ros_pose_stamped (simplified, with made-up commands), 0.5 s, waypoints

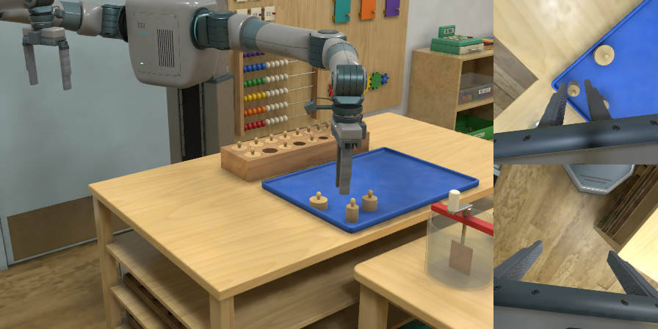R 511 -109 1017, 0 0 -100, 0 100 0, 128. L 490 822 858, 0 -1 -100, -85 -53 1, 34. Base. Camera 1788 1304 1432, -81 -47 -35, -49 87 -1
right_pose: {position: {x: 0.5109, y: -0.1086, z: 1.0172}, orientation: {x: 0.000, y: -1.000, z: 0.001, w: 0.001}}
right_gripper: {position: 0.1280}
left_pose: {position: {x: 0.4902, y: 0.8221, z: 0.8582}, orientation: {x: 0.876, y: -0.483, z: 0.002, w: 0.008}}
left_gripper: {position: 0.0337}
base: {forward: 0.0000, left: 0.0000, turn_left: 0.000}

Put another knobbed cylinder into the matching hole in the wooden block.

right_pose: {position: {x: 0.5107, y: -0.1088, z: 1.0173}, orientation: {x: 0.000, y: -1.000, z: 0.001, w: 0.001}}
left_pose: {position: {x: 0.4945, y: 0.8411, z: 0.8538}, orientation: {x: 0.876, y: -0.483, z: -0.001, w: 0.000}}
